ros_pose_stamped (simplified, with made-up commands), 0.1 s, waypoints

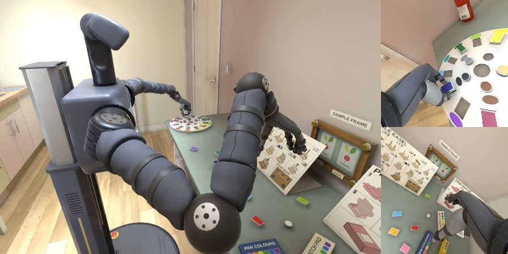R 521 -282 291, 0 0 -100, 100 0 0, 96, tips 15 -12 123, 21 106 124, 4 106 125, -13 107 122, -28 104 102. L 479 733 43, 0 -1 -100, -99 -11 0, 10, tips 16 -29 124, 15 -64 125, 7 -45 63, -10 -43 56, -22 -42 51. Base. Camera 158 -736 604, 21 89 -41, 97 -24 -2
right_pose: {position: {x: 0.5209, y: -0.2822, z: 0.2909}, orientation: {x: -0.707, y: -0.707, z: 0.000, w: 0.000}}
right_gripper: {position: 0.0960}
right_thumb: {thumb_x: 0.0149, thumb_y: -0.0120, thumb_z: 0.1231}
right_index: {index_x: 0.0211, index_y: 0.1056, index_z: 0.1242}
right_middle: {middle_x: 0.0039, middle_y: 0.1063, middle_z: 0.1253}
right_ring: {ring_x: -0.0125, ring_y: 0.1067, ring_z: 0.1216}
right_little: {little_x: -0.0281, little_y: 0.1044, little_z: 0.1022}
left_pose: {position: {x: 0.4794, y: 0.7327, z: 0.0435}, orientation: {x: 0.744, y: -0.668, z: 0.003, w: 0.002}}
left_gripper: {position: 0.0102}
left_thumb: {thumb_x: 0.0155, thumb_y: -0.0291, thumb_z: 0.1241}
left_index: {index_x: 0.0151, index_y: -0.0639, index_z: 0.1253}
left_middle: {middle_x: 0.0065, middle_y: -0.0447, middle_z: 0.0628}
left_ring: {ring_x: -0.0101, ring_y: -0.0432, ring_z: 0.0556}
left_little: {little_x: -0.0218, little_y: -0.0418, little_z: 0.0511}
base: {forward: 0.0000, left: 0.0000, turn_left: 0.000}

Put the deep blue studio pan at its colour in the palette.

right_pose: {position: {x: 0.5201, y: -0.2831, z: 0.2915}, orientation: {x: -0.707, y: -0.707, z: 0.000, w: 0.000}}
left_pose: {position: {x: 0.4780, y: 0.7325, z: 0.0439}, orientation: {x: 0.744, y: -0.668, z: 0.001, w: 0.001}}
left_gripper: {position: 0.0000}
left_thumb: {thumb_x: 0.0162, thumb_y: -0.0420, thumb_z: 0.1207}
left_index: {index_x: 0.0171, index_y: -0.0512, index_z: 0.1217}
left_ring: {ring_x: -0.0102, ring_y: -0.0435, ring_z: 0.0553}
left_little: {little_x: -0.0211, little_y: -0.0409, little_z: 0.0518}
base: {forward: 0.0001, left: 0.0000, turn_left: 0.000}
